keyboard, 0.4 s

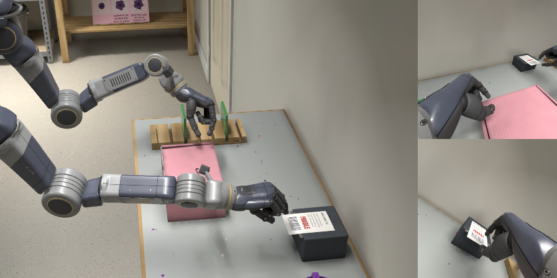R 165 930 1158, 57 82 8, 81 -58 11, 13, tips 15 27 124, 15 67 126, 6 43 74, -10 40 66, -21 39 60. L -16 897 1492, 11 82 -57, -99 4 -12, 7, tips 15 -31 125, 15 -63 125, 7 -43 74, -10 -40 66, -22 -39 59. Base. Camera 1041, 0 53 85, 100 0 0

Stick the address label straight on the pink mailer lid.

R> f1 L> d1 w1 x1
